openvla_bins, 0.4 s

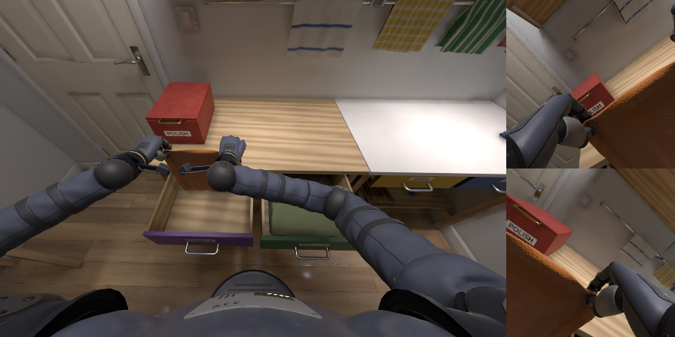R -80 -52 603, 1 17 99, 3 -99 17, 1, tips 14 42 123, 17 58 125, 4 58 125, -12 52 119, -27 54 109. L -305 -55 608, 2 17 98, -3 98 -17, 0, tips 14 -44 122, 17 -60 126, 4 -56 124, -12 -48 119, -28 -53 109. Base. Head 0 52. Camera 731, 0 -62 -79

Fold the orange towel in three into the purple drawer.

128 128 128 128 128 128 1 128 128 128 128 128 128 128 128 128 128 128 128 128 128 128 128 128 128 128 128 128 0 128 128 128 128 128 128 128 128 128 128 128 128 128 128 128 128 128 128 128 128
